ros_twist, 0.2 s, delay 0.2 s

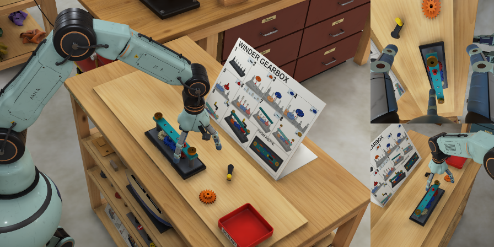R 436 -272 136, 0 1 -100, -67 75 1, 142, tips 0 -82 146, 71 41 147, -71 41 147. Base. Camera -289 -1022 1222, 49 53 -69, 75 -66 2

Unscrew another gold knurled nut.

twist: {linear: {x: 0.006, y: 0.057, z: 0.000}, angular: {x: 0.00, y: 0.00, z: -1.64}}
gripper: {position: 0.122}
thumb: {thumb_x: 0.000, thumb_y: 0.024, thumb_z: -0.005}
index: {index_x: -0.015, index_y: -0.010, index_z: -0.005}
middle: {middle_x: 0.022, middle_y: -0.012, middle_z: -0.005}
cmd_vel: {linear: {x: 0.000, y: 0.000}, angular: {z: 0.00}}
